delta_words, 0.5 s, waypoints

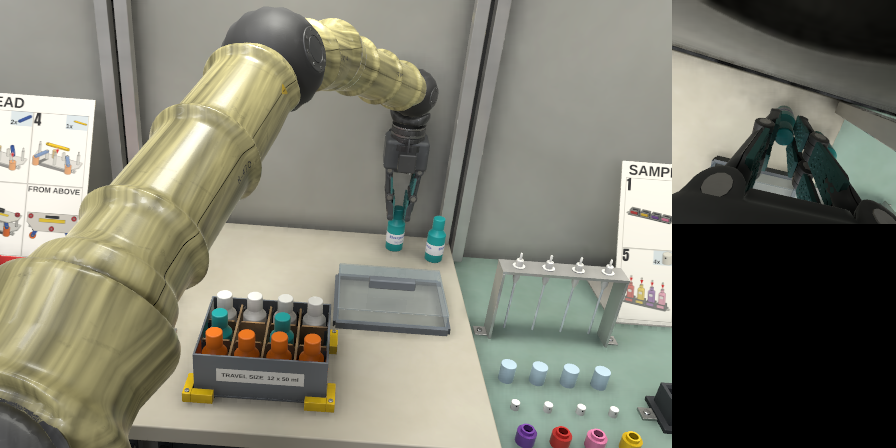R 161 546 1106, 0 100 0, 100 0 -4, 19. Camera 639, 3 47 88, 100 -7 0

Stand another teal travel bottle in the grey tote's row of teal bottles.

R left 6 up 95 near 8 close 19
